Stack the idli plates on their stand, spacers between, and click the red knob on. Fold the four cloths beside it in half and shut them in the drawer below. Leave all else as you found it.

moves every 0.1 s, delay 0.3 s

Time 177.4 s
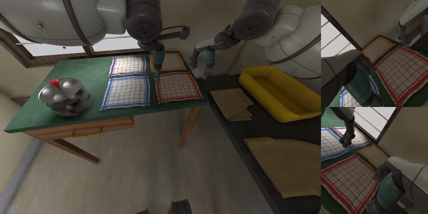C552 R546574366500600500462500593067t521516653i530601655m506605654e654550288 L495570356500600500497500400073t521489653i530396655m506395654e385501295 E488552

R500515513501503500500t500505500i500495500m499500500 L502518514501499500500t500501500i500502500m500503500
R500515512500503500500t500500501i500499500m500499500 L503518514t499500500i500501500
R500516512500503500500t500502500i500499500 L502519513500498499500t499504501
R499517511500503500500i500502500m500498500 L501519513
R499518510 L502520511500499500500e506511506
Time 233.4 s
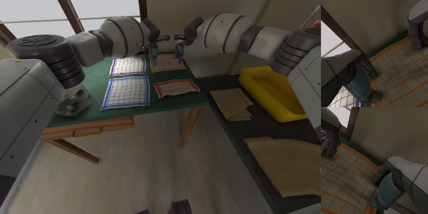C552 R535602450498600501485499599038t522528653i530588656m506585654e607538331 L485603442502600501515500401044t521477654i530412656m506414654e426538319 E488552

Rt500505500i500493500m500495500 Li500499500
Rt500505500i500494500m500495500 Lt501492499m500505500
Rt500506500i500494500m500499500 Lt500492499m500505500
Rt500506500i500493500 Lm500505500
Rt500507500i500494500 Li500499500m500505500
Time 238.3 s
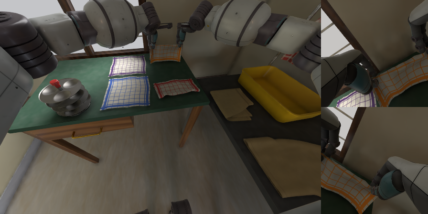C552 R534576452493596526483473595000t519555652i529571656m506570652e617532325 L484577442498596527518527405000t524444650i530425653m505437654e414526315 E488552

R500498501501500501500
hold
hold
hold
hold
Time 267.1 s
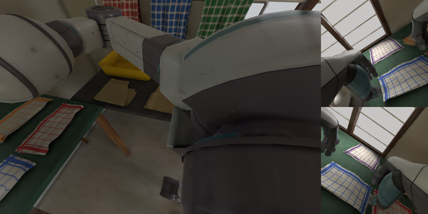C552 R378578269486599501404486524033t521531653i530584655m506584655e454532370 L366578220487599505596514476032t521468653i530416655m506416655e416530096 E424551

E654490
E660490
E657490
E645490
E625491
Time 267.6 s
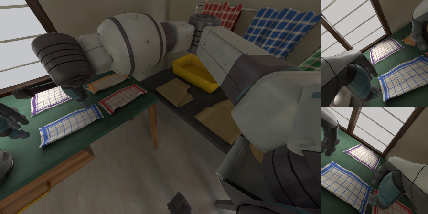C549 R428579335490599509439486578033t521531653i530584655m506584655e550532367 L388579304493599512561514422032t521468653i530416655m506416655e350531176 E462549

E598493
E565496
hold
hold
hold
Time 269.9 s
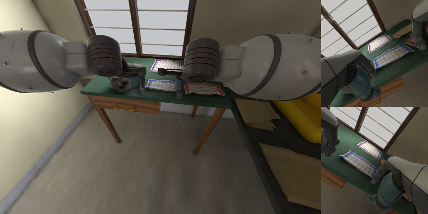C546 R522579354499599514512486598033t521531653i530584655m506584655e632533291 L472580360504599513488514402032t521468653i530416655m506416655e355532296 E507546

L500501501 B450500501
B459500500
B468500500
B478500500
B489500500
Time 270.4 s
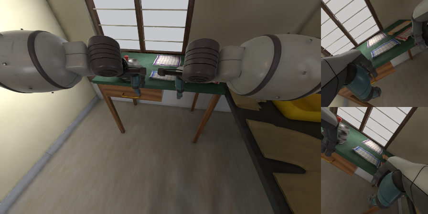C546 R523579355499599514512486598033t521531653i530584655m506584655e632534292 L472580360504599514488514402032t521468653i530416655m506416655e355532297 E507546

hold
hold
hold
hold
hold
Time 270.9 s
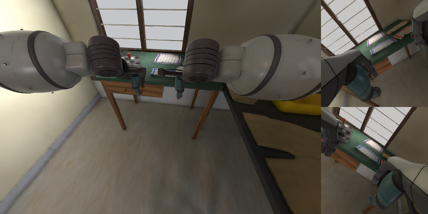C546 R523579355499599514512486598033t521531653i530584655m506584655e632534292 L472580360504599514488514402032t521468653i530416655m506416655e355532297 E507546

hold
hold
L500501501
L498504503502500500500t500503500i500497500m500497500
L494508505505500499500t500507500i500494500m500494500
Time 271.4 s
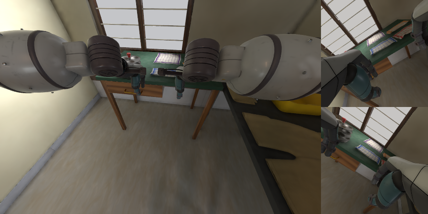C546 R522579354499599514512486598033t521531653i530584655m506584655e632533291 L472580360504599514488514402032t521468653i530416655m506416655e355532296 E507546

L490515508509500499500t500506500m500494500
L486520512512500499500
L484524516515500498500
L483526517516500498500
L483528516516500498500e489520483
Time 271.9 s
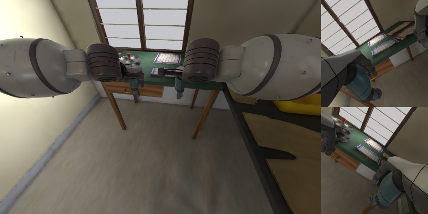C546 R522579354499599514512486598033t521531653i530584655m506584655e632533291 L470583363504598521488521403042t521473653i530411655m506411655e353535294 E507546

L483528517516500498500e490519484
L483528517517500498500e492522485
L483528517517499498500e494522488
L483528516516499498500
L484527517516500498500
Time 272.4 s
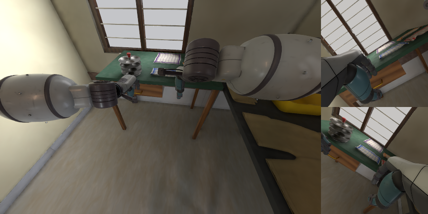C546 R522579354499599514512486598033t521531653i530584655m506584655e632533291 L461596373507588547489547413044t521474653i530410655m506409655e346545285 E507546

L485527518517500498500
L486526519517500498500
L488526521516500498500e508521504
L488526524516500498500e511521508
L490525526516500498500e514524510
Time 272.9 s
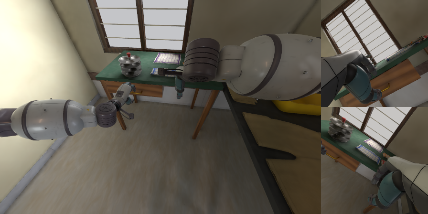C546 R523579354499599514512486598033t521531653i530584655m506584655e632533291 L452610383509570571491572431044t521474653i530410655m506409655e345557280 E507546

L491525526516500498500e517526512
L492524526516501498500e520526514
L492524525516501498500e522526515
L493520523514500498500
L494517520512500498500
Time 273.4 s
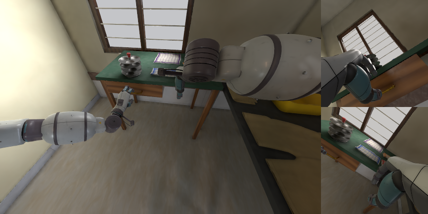C546 R523579354499599514512486598033t521531653i530584655m506584655e632533291 L446622396512546588494589455044t521474653i530410655m506409655e351570284 E507546

L495512514509500498500
L497508509506499499500
L499503505
hold
hold
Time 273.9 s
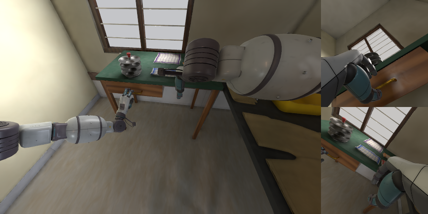C546 R522579354499599514512486598033t521531653i530584655m506584655e632533291 L443632407515523596497597477044t521474653i530410655m506409655e362582290 E507546

hold
L500501501
L500501503
L500500505
L500499506
L500500506
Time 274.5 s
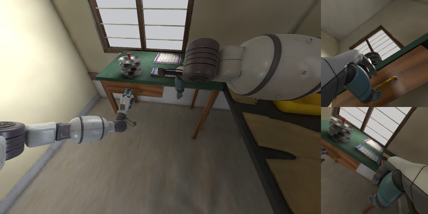C546 R523579354499599514512486598033t521531653i530584655m506584655e632533291 L442632409514521597497598479044t521474653i530410655m506409655e363583291 E507546

L500500506
L500500506
L500500505
L500501505
L500501506
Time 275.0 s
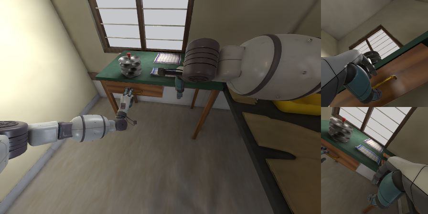C546 R523579354499599514512486598033t521531653i530584655m506584655e632533291 L443632412514521597497598479044t521474653i530410655m506409655e365584292 E507546

L500500506e503498504
L500500506e503497505
L500500506
L500500506
L500500505
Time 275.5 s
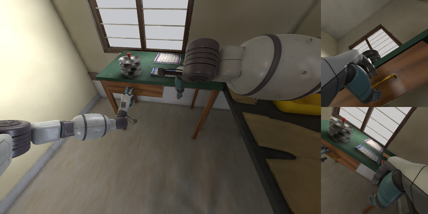C546 R522579354499599514512486598033t521531653i530584655m506584655e632533291 L442633415514521597497598479044t521474653i530410655m506409655e366584294 E507546

L500500505
L500500506
L500500506
L500500505
L500500505
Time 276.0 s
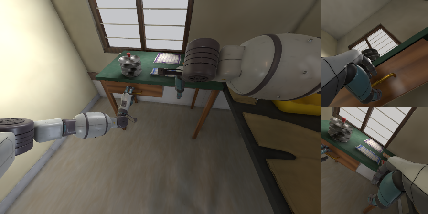C546 R522579354499599514512486598033t521531653i530584655m506584655e632533291 L442633418514521597497598479044t521474653i530410655m506409655e368584295 E507546

L500500506
hold
hold
hold
L500499501t500497500i500501500m500501500
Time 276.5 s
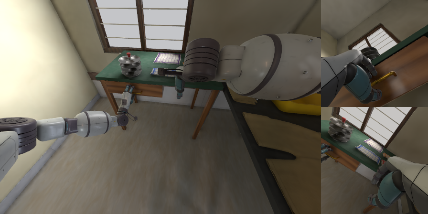C546 R522579354499599514512486598033t521531653i530584655m506584655e632533291 L442633421514521597497598479044t521474653i530410655m506409655e369584297 E507546

L501499503t500493500i500504500m500505500
L501498504i500505500m500505500
Lt500495500i500505500m500505500
Lt500496500i500504500m500505500
L500501502t500496500i500504500m500505500
Lt500496500i500504500m500505500
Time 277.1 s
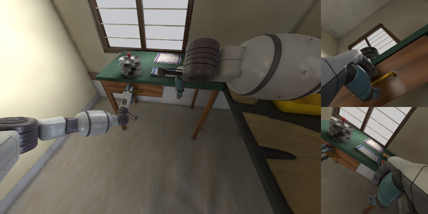C546 R522579354499599514512486598033t521531653i530584655m506584655e632533291 L443632422514521597497598479035t521469653i530413654m506413655e370584297 E507546

Lt500496500i500504500m500505500
Lt500496500i500504500m500505500
Lt500496500i500504500m500505500
Lt500498500i500504500m500505500
Lt500501500i500504500m500505500
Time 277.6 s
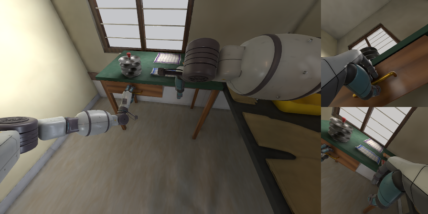C546 R522579354499599514512486598033t521531653i530584655m506584655e632533291 L443632423514521597497598480022t522463653i530420654m506421655e370584297 E507546

Li500504500m500506500
Li500504500m500506500
Li500505500m500506500
Li500505500
Li500505500
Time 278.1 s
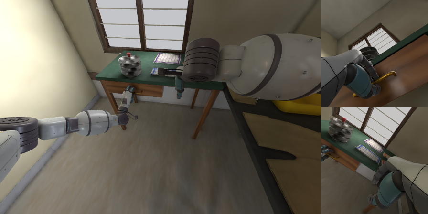C546 R522579354499599514512486598033t521531653i530584655m506584655e632533291 L443632423514521597497598479013t522462654i530426654m506429655e370584297 E507546

Li500505500
Lt501483496i499508497m500505498
Lt503468489i499517492m501510495
Lt505459482i499521488m501514493
Lt504464484m501509495
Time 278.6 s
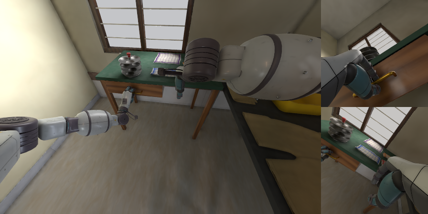C546 R522579354499599514512486598033t521531653i530584655m506584655e632533291 L443632423514521597497598479007t522462654i530434655m506435655e370584297 E507546

Lt504468485i499515492
L499495497t503475489i500510495m500503499
L499496495t504466483i499515492m499506497
L499498492t504467483i498514492
L499499489500500500500t504466484i498515492
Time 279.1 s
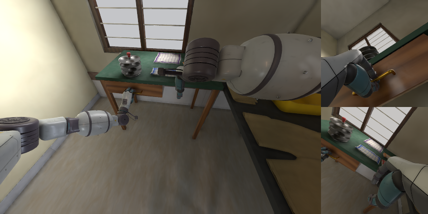C546 R523579354499599514512487598033t521531653i530584655m506584655e632533291 L443633423514521597497598479000t522454652i530442651m508445650e371585297 E507546

L498499484i501517492
L497499480500500500500t505466484
L497500477i500518491m502506497
L497500476t505465484i500519490
L496501474
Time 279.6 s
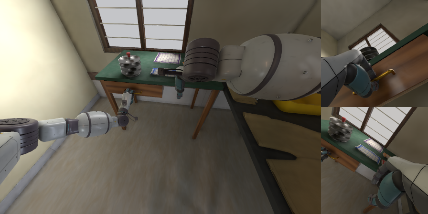C546 R522579354499599514512487598033t521531653i530584655m506584655e632533290 L442634420514520597497598480000t521452651i528441651m505445651e370585295 E507546

L496502471i499520490m500508496
L496502470t505465483
L496503470
L496504470
L496504470i499522489
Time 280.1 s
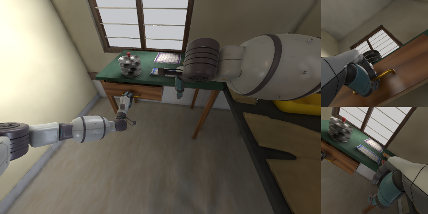C546 R522579354499599514512487598033t521531653i530584655m506584655e632533291 L441634410513520597497598481000t522451652i530440653m508444652e364585290 E507546

L496505470
L496506470
L497506470
L497507470
L497507472
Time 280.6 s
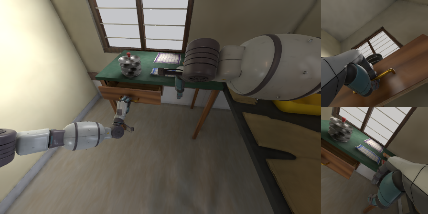C546 R522579354499599514512487598033t521531653i530584655m506584655e632533291 L439634398513519597498598481000t522450652i530439653m509444653e358585284 E507546

L497507474499501501500
L498507477498501501500
L498507480497501501500
L498506484496501501500i498524488
L499505488496501501500
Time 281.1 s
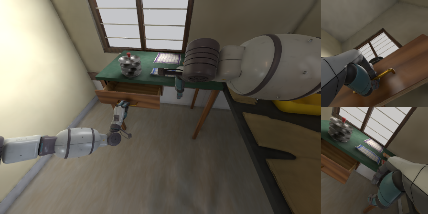C546 R522579354499599514512486598033t521531653i530584655m506584655e632533291 L437634387513519597497598481000t523450651i531438654m509443653e354584278 E507546

L499505491
hold
hold
L499505489
L498504485
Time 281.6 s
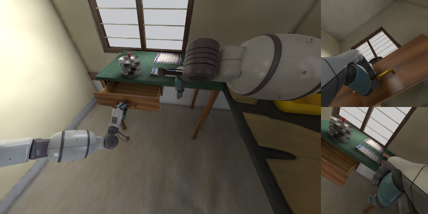C546 R522579354499599514512486598033t521531653i530584655m506584655e632533291 L437634383514524596497597477000t523450651i530438654m509443653e350582275 E507546

L498504481
L497503478
L497503475
L496502473e492494490
L496502472
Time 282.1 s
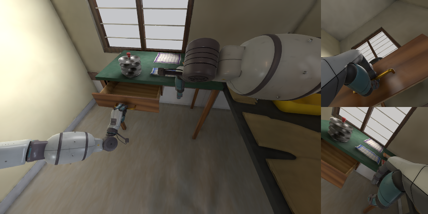C546 R522579354499599514512487598033t521531653i530584655m506584655e632533291 L436634379514524596496597477000t523450651i529438654m509443653e349581274 E507546

L496502473t504466483
L496502474
L497502476
L497502480
L498502484
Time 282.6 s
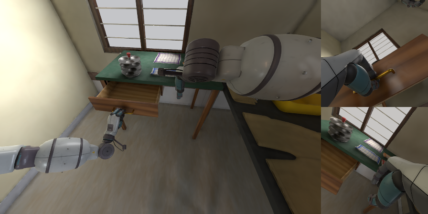C546 R522580354499599514512487598033t521531653i530584655m506584655e632533291 L435634368514524596496597476000t523450652i529438654m509444653e346579269 E507546

L498502488
hold
hold
L499502493
hold
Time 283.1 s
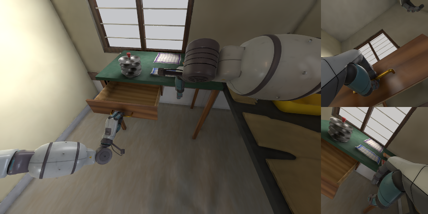C546 R522580354499599514512487598033t521531653i530584655m506584655e632533291 L434634363514524596496597476000t523450652i529438654m509444653e344579266 E507546

L499502491
L498502489
L498502487
L498502487
L498502487
L498502487
L498502487
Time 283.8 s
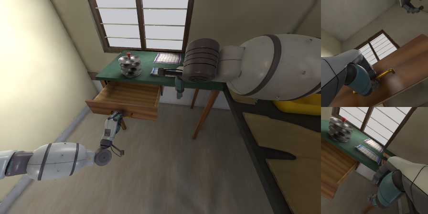C546 R522580354499599514512487598033t521531653i530584655m506584655e632533291 L434634361514524596496597477000t523450652i529438654m509444653e344578265 E507546

L498502488
L498502488e497496498
L498502488
L498502488
L498502487
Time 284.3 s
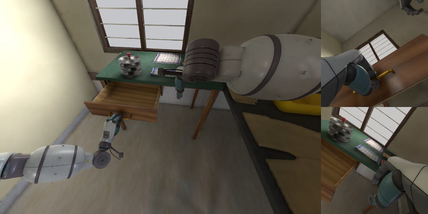C546 R522580354499599514512487598033t521531653i530584655m506584655e632533291 L433634358514524596496597476000t523450652i529438654m509443653e343578264 E507546

L498502487
L498502487
L498502487
L498501487
L498501488
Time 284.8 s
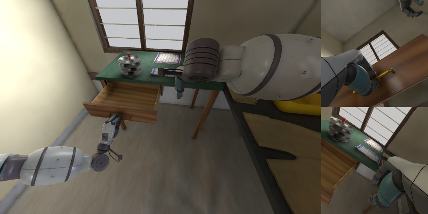C546 R522579354499599514512487598033t521531653i530584655m506584655e632533291 L433634355514524596496597477000t523450652i529438654m509444653e342577263 E507546

L498502488
L498502487
L498501487
L498501487
L498502488
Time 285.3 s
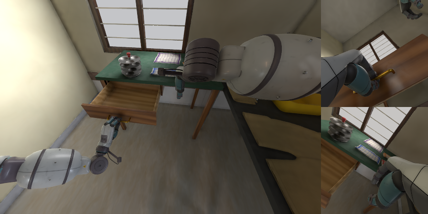C546 R522579354499599514512487598033t521531653i530584655m506584655e632533291 L432634351514524596496597477000t523450652i529438654m509444653e341577262 E507546

L498502488
L498501487
L498501487
L498501487
L498501488
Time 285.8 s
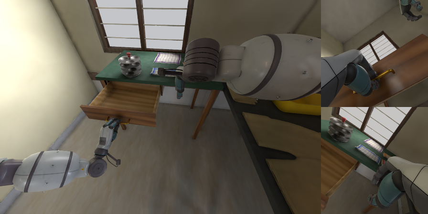C546 R522579354499599514512487598033t521531653i530584655m506584655e632533291 L432634348514524596496597476000t523450652i529438654m509444653e340576260 E507546

L498501488
L498501490
hold
hold
L500499499500500500500
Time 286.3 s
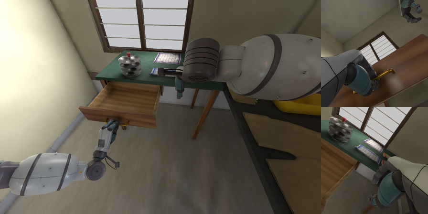C546 R522579354499599514512487598033t521531653i530584655m506584655e632533291 L431634345514524596496597476000t523450652i529438654m509444653e340576259 E507546

hold
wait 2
L500500500500500500500
hold
hold
Lt504466482i499522488m498507495
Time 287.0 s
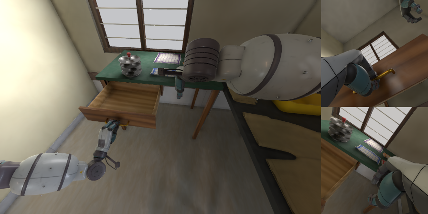C546 R523579354499599514512486598033t521531653i530584655m506584655e632533291 L431634346514523596497597477000t522451652i529439653m509444652e340576259 E507546

Ri500501500 Lt503469484i500520489
Rt500496500i500504500m500504500 L500499499t501486493i500508496m499502499
Rt500493500i500508500m500508500 Lt500504500i502497501m502498502
Rt500490500i500510500m500510500 Lt500505500i502496502m502497502
Rt500492500i500508500m500508500 Lt499505500i501493501m501495501
